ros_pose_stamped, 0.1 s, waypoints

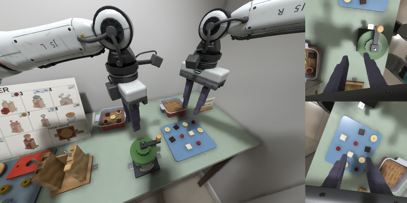R 461 -140 1051, 0 0 -100, 78 62 0, 44. L 382 74 1047, 1 0 -100, -82 -57 0, 36. Base. Camera 156 2 1318, 79 2 -62, 3 -100 0
right_pose: {position: {x: 0.4609, y: -0.1402, z: 1.0512}, orientation: {x: 0.436, y: 0.900, z: -0.002, w: 0.001}}
right_gripper: {position: 0.0436}
left_pose: {position: {x: 0.3816, y: 0.0744, z: 1.0475}, orientation: {x: -0.887, y: 0.461, z: -0.003, w: 0.000}}
left_gripper: {position: 0.0363}
base: {forward: 0.0000, left: 0.0000, turn_left: 0.000}

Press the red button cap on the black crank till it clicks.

right_pose: {position: {x: 0.4607, y: -0.1403, z: 1.0507}, orientation: {x: 0.436, y: 0.900, z: -0.002, w: 0.001}}
left_pose: {position: {x: 0.3999, y: 0.1369, z: 1.0515}, orientation: {x: -0.928, y: 0.372, z: -0.002, w: 0.003}}
